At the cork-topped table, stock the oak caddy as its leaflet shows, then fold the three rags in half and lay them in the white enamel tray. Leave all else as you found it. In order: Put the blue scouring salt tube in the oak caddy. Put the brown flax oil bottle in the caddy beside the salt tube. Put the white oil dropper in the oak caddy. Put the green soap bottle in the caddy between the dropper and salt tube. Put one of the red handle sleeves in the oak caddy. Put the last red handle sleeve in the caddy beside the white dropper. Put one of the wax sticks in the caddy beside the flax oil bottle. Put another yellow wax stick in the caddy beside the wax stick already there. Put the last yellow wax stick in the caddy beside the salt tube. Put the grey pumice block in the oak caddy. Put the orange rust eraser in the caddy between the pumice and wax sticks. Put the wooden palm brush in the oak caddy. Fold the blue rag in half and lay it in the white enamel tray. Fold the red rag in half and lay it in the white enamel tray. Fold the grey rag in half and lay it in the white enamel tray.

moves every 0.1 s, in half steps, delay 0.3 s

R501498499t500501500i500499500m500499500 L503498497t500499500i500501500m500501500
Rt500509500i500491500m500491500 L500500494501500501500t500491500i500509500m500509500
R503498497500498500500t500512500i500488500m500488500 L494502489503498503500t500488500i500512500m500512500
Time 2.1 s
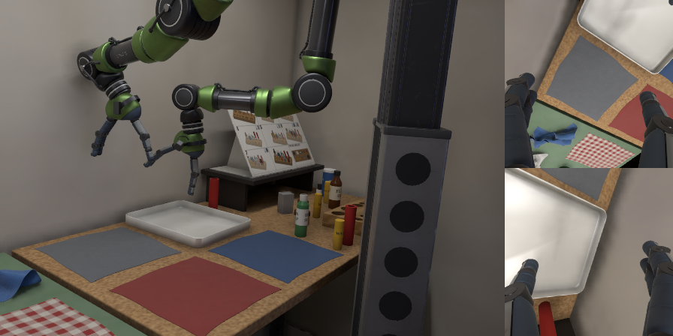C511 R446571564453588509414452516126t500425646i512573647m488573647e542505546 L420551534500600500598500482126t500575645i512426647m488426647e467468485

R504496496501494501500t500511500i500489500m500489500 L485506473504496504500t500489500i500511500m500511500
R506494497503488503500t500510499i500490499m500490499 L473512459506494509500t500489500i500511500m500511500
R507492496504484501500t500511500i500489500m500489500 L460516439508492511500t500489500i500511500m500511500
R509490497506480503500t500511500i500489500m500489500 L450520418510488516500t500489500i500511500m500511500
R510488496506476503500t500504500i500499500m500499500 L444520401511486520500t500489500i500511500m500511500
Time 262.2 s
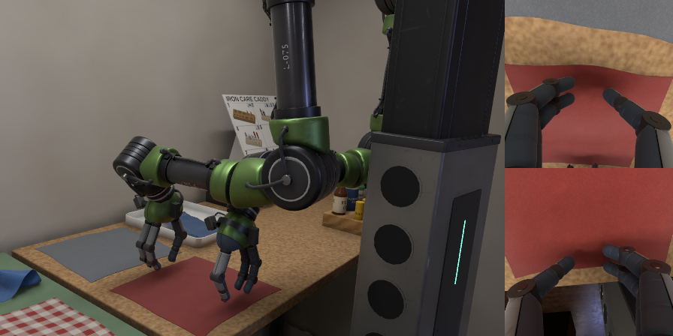C511 R498601448502600502561497579035t500474646i512526647m488525647e581538506 L458600478500600499561501579035t500526646i512475647m488475647e522536422

hold
hold
hold
hold
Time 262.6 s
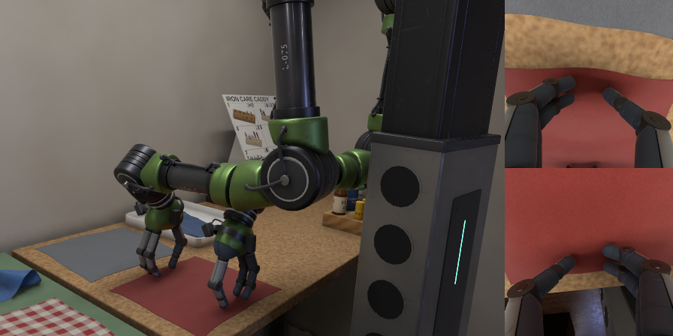C511 R497603448503600503561496579035t500474646i512526647m488525647e579537505 L458602478500600499561501579035t500526646i512475647m488475647e522536422

R501500501
R501504501 L501504499
R501506501 L501506499
R503508500 L500508500
R503508500 L501508501
Rt500499500 L501510501
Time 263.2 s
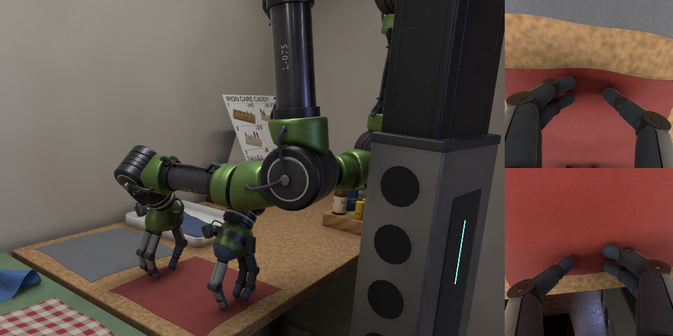C511 R497603448502600504561496579035t500474646i512526647m488525647e579537505 L458603478499600499561501579035t500526646i512475647m488475647e522536422

hold
Rt500498501 L500506500
Rt500501500i500497499m500498499 Lt500498500i500501500m500502500
Rt500505499i500494498m500495499 Lt500493498i500505499m500506499
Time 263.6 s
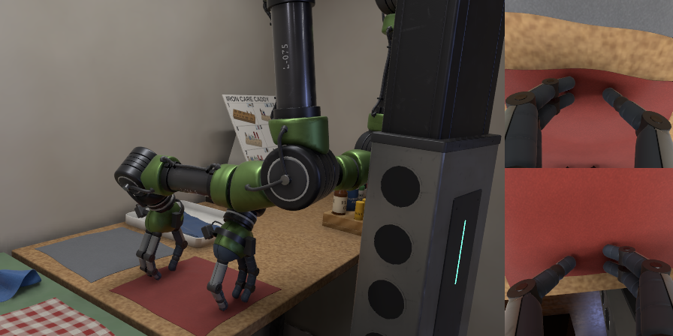C511 R497603447502600503561496579034t500475645i512526647m488525647e579537505 L458604478499600499561501579035t500526645i512474646m488474647e522536422

Rt500508498i500492498m500493498 Lt500488497i500509498m500509498
Rt500508498m500494499 Lt500488496i500510498m500510497
R503506503t500512497i500492498m500491498 Lt500488496i500513497m500513497
Lt500493498i500511498
R503506503t500505499i500496499m500495499 Lt500498500i500508499m500504500
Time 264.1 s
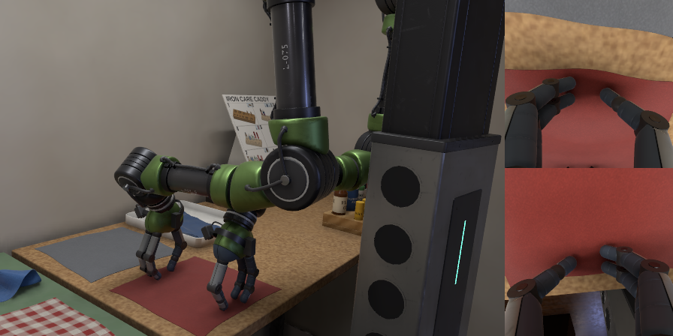C511 R497604447502600503561496579022t500480643i512519645m488520645e579537505 L458604477499600499561502579021t500516643i512477645m488480645e522536422

Rt500500501i500499501m500497500 L504504501t500502502i500503500m500500501
Rt500497502i500501502m500499501 L503504500t500504503i500501501m500498502
Rt500496502i500502501m500500501 Lt500512504i500494503m500491503
R501506501i500502501 Li500493503m500490502
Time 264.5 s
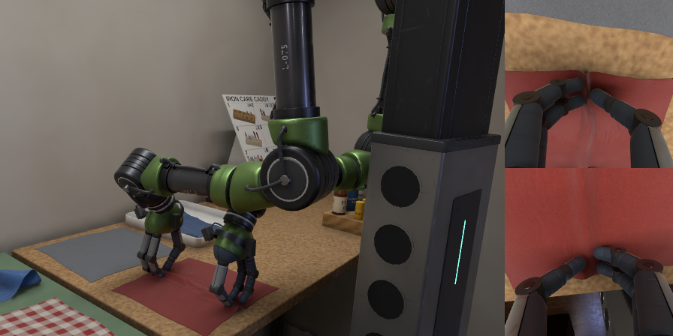C511 R497604448502600504561496579011t500487642i512514644m488517644e579537505 L458604478499600499561502579008t500511641i512484644m488488644e522536422

R500500500t500496502 L500500500500500500500t500510502i500492503m500489502
Lt500508502i500491503m500490502
Rm500500501 Lt500507502i500491503m500491502
Lt500506502i500491503
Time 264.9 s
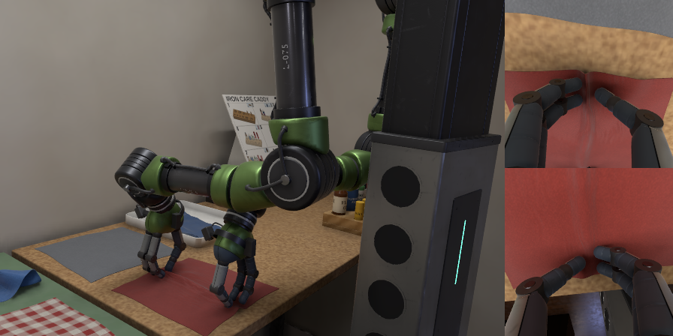C511 R497604448502600504561496579012t500487642i512515645m488517645e579537505 L458604478499600499561501579019t500518644i512483645m488483645e522536422

Li500491502
Rm500499500
R500504500m500500501 Lt500504501i500491502m500498501
Rt500496502i500502501m500501501 L501506499m500499501
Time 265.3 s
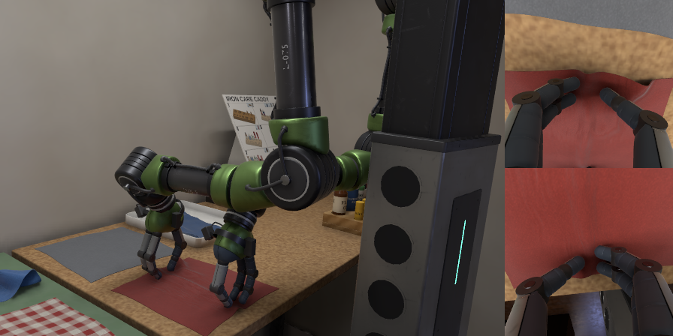C511 R497604448502600504561496579013t500486643i512516646m488517646e579537505 L458603478499600499561501579028t500523646i512480647m488476647e522536422

R500506500t500495502 Li500493501
Rt500496501i500501500 Lt500499500i500499501m500503500
Rt500500501i500498499m500498499 Lt500495499i500504499m500505499
Rt500503500i500495499m500495499 Lt500490497i500508498m500508498
Rt500504499i500495499 Lt500486495i500511497m500511497
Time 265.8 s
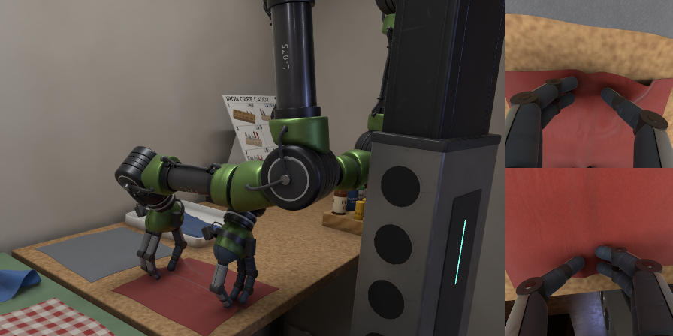C511 R497604448502600504561496579014t500486644i512517646m488517646e579537505 L458603478499600499561502579031t500524646i512477647m488475647e522536422

Rt500505498i500494498m500493498 Lt500486495i500513496m500513496
Rt500508497i500493498m500490497 Lt500489496i500511497m500513496
R501504501t500506498i500495499 Lt500495499m500509498
Rt500504499 L501502501t500500501i500502500m500503500
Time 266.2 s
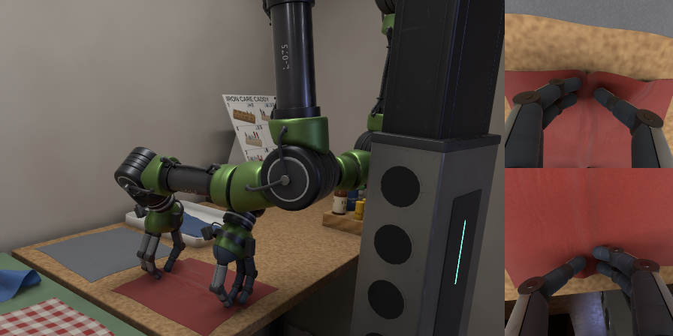C511 R497604447503600504561496579008t500489643i512512645m488516646e579537505 L458604477499600499561502579010t500511642i512486644m488482645e522536422

R503502500t500501500i500499500m500496500 L500502500t500503502i500500501m500499501
R503504500t500499501i500501501m500500501 L500504500t500504503i500499502m500498502
Rt500497502i500502502m500502502 Lt500505503i500498502m500497502
R503506500t500497502i500503502m500503502 L500506500i500497502
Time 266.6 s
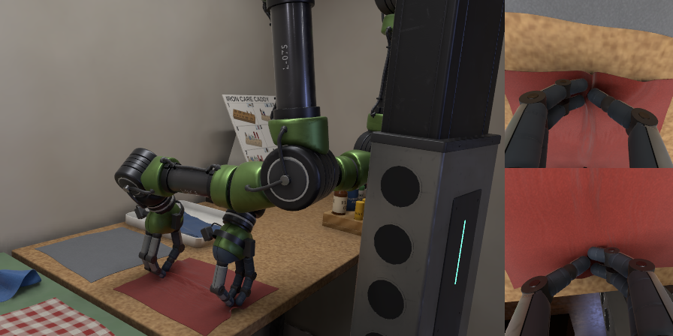C511 R497604448502600504561496579000t500493642i512507644m488508644e579537505 L458604478499600499561501579003t500509642i512490644m488488644e522536422

Rt500496503
L500506500t500504502
Lt500505502i500497502m500497502
R504506501t500495502i500504501m500503501 Lt500506502i500496502m500496502
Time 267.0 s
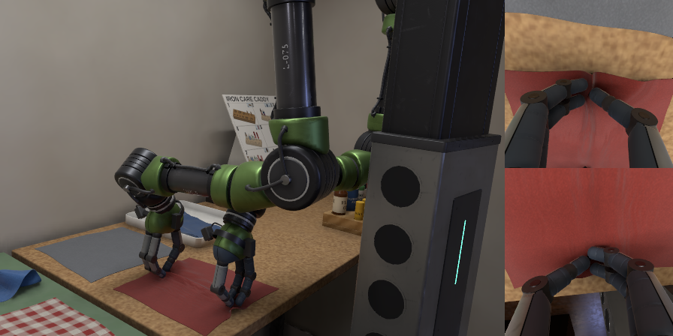C511 R497604448502600504561496579000t500493643i512508645m488508645e579537505 L458604478499600499561501579004t500510643i512490644m488488645e522536422

Ri500503502m500504502 L500504500t500506503m500497502
R504504501t500493503i500504502 Lt500506503i500495502
Rt500499503i500499502m500500502 Lt500505502i500496502
R503506500i500498502m500499502 Lt500501501i500500501m500500501
Rt500501502i500497501m500498501 Lt500497500i500503500m500502500
Rt500503501i500495500m500496501 Lt500497499m500503499
R503506500i500494499m500495500
Rt500499500i500499499 Lt500499500i500502500m500501500
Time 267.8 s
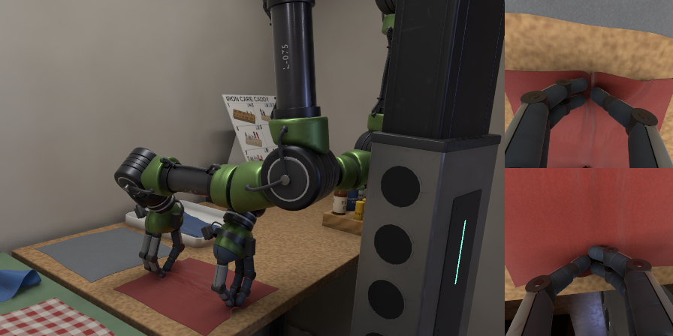C511 R497603448502600504561496579000t500493645i512508647m488508646e579537505 L458604478499600499561501579004t500510644i512490645m488489645e522536422

R504506501t500506498i500495498m500494498 Lt500501501i500501501m500499501
Rt500514493i500490495m500488494 Lt500502501i500500501
R503504500t500521488i500484492m500483491 Li500499501m500498501
Rt500520488i500485492m500483491 Lt500503501
R501504501m500485493 Lt500501501i500500501m500499501
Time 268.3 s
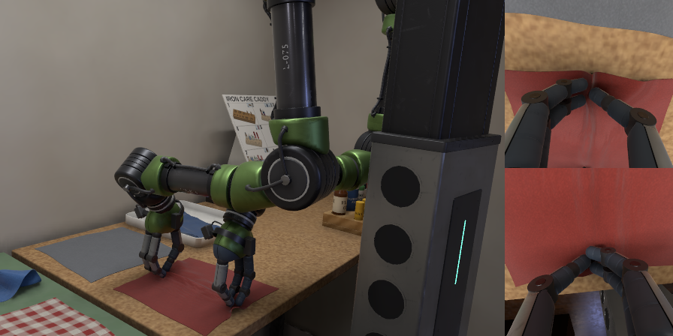C511 R497603448502600504561496579000t500495645i512504646m488507647e579537505 L458604478499600499561502579002t500509643i512490645m488490645e522536422

Rt500516491i500486493 L501504501t500498500i500503500m500502500
R500504500 Lt500494498i500505499m500504499
Lt500489495i500510496m500509496
R500504500 Lt500486493i500512495m500511495
L501506501t500485492i500513494m500513494
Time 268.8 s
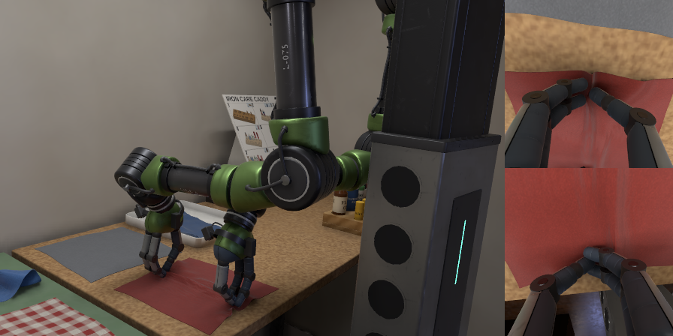C511 R497604448502600504561496579000t500499643i512502645m488503645e579537505 L458604478499600499561502579000t500507643i512491645m488491645e522536422

Li500513495
hold
Li500513495
hold
R500506500
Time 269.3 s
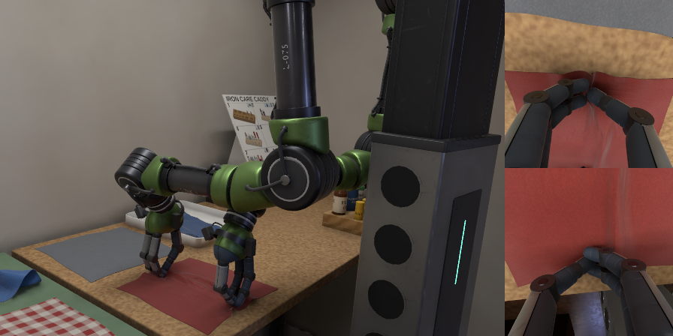C511 R497604448502600504561496579000t500499643i512502645m488503645e579537505 L458604478499600499561502579000t500506642i512492645m488491645e522536422

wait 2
R501498501497500503500
R500490503494500503500m500487494
R501480504491500506500t500510494i500491496m500492496
R501472504491500506500t500499499i500500499m500500499
R504472504493500507500t500488502i500510501m500510501
R506474506t500492502i500507501m500506501
R506482509497500503500t500487502i500512501m500511501
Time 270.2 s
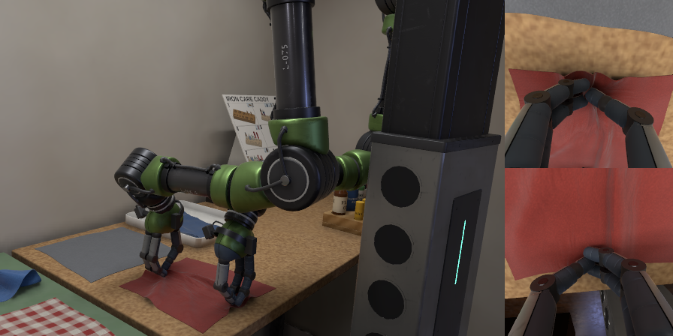C511 R497602448501600501561499579000t500498643i512502645m488503645e581538507 L458604478499600499561502579000t500505642i512493645m488493644e522536422

R504486507t500494501i500506501m500505501
R504492507t500492500i500508500m500508500
R506496506501500499500t500496500i500504500m500504500
R507500507t500493500i500507500m500507500
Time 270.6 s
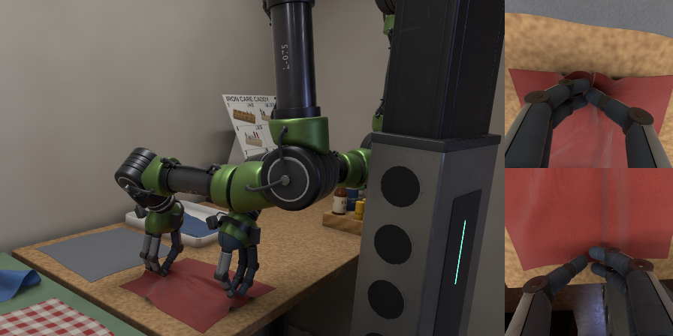C511 R498598449498600498561503579008t500487645i512512646m488512646e584538508 L458604478499600499561502579000t500505642i512493645m488493644e522536422

R506500506503500497500t500496500i500504500
R504500504t500494500i500507500m500507500
R503500503503500497500i500504500m500504500
Rt500494500i500506500m500506500
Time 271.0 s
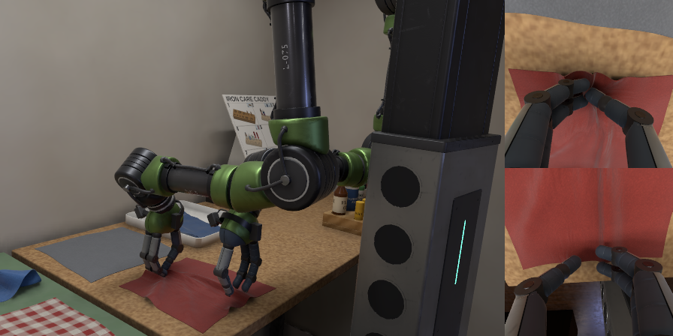C511 R499598450499600498561502579022t500480645i512519646m488519646e584538509 L458604478499600499561502579000t500505642i512493645m488493644e522536422

R501504501503500497500t500496500
R501506501t500495500i500506500m500506500
R501510501503500497500i500504500
R500514500
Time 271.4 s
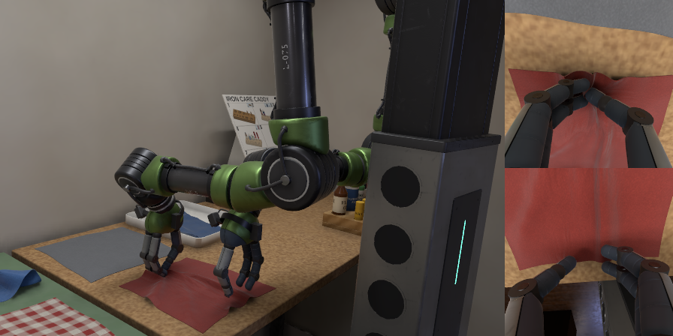C511 R499598450500600500561500579034t500474646i512525646m488525646e584538508 L458604478499600499561502579000t500505642i512493645m488493644e522536422

R500516500504500499500m500501500
R500516500
R500516500
R501514501
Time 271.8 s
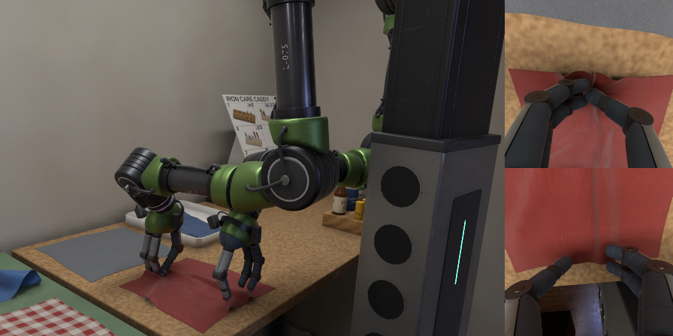C511 R499600450501600501561498579042t500470646i512529647m488530646e583538508 L458604478499600499561502579000t500505642i512493645m488493644e522536422

R501510501
R501506501
hold
hold
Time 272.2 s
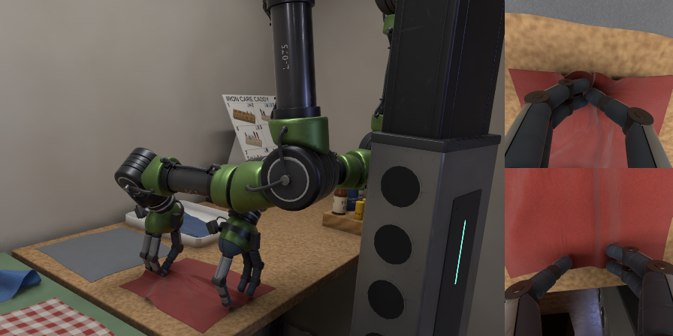C511 R499602450502600503561497579043t500470646i512529647m488530646e582538507 L458604478499600499561502579000t500505642i512493645m488493644e522536422

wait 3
R501500501
hold
hold
R500500503 L501504501
R499500504 L501500501
R496502504 L501498501
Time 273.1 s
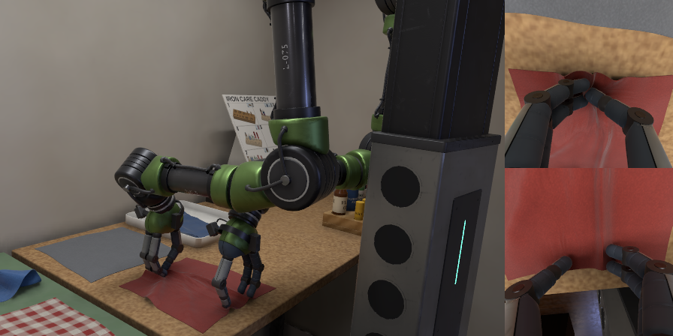C511 R499603450502600503561497579043t500470646i512529647m488530646e582538507 L458604478499600499561502579000t500505642i512493645m488493644e522536422

R496502504500500497500 L501494501
R496500504 L500492500
R497500503 L501492499
L501494499
R500500500
